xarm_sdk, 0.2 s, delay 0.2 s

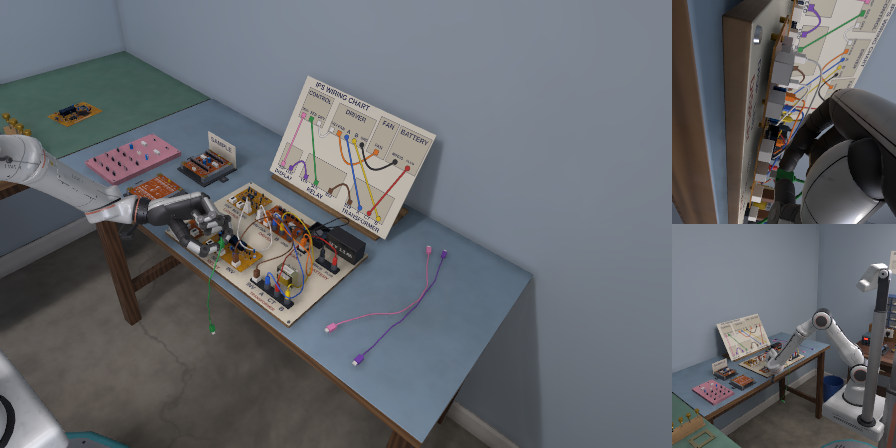R 662 3 870, 12 -91 -39, 99 6 16, 0, tips 22 52 154, 26 81 156, 9 64 89, -15 61 79, -31 60 72. Base. Camera 136 -671 1719, 62 42 -66, 63 -77 11
arm.set_servo_cartesian([662.0, 3.5, 870.0, 157.3, 65.2, 72.7])
arm.set_gripper_position(0)
arm.move_thumb(21.6, 51.9, 154.5)
arm.move_index(26.4, 80.8, 156.4)
arm.move_middle(9.0, 64.3, 89.1)
arm.move_ring(-14.6, 61.4, 79.3)
arm.move_little(-31.3, 59.6, 72.0)
base.move(0.0, 0.0, 0.0)

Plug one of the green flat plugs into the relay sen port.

arm.move_thumb(23.2, 57.6, 152.1)
arm.move_index(27.3, 74.9, 153.4)
arm.move_middle(9.0, 64.3, 89.2)
arm.move_ring(-15.0, 61.8, 79.1)
arm.move_little(-30.3, 59.3, 71.8)
